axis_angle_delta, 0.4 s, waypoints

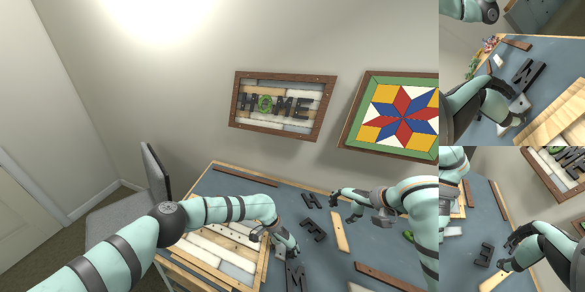R 410 -373 206, 0 0 -100, 99 17 0, 41, tips 13 12 105, 18 66 106, 3 67 105. L 375 -219 31, 0 -2 -100, 42 91 -2, 42, tips 13 -12 104, 18 -67 105, 4 -67 105. Base. Head 0 27. Camera 135 -3 621, 84 0 -54, 0 -100 0

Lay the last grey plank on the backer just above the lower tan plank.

right position: 0.0 0.0 0.0; gripper: 4.2; thumb: 0.0 0.0 0.0; index: 0.0 0.0 0.0; middle: 0.0 0.0 0.0
left position: 0.0 0.0 -0.8; gripper: 4.2; thumb: 0.0 0.0 0.0; index: 0.0 0.0 0.0; middle: 0.0 0.0 0.0
base: 0.0 0.0 0.0
head: 0.1 0.1
